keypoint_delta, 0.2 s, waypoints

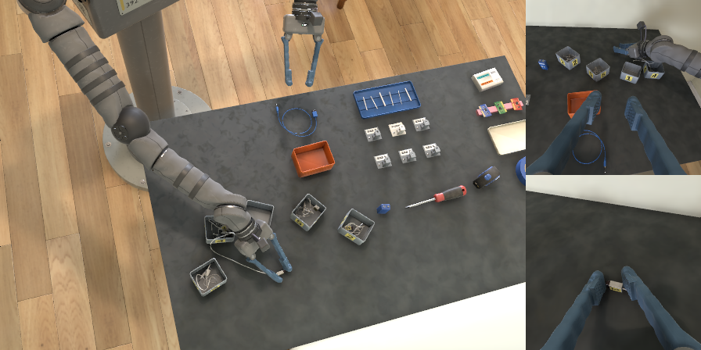R 196 1406 232, 61 57 -55, -67 0 -74, 25. L 211 1129 685, 1 62 -79, -100 0 -1, 36. Camera 2226, 10 93 35, 99 -10 0

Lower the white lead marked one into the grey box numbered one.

R499491502484501481517501517
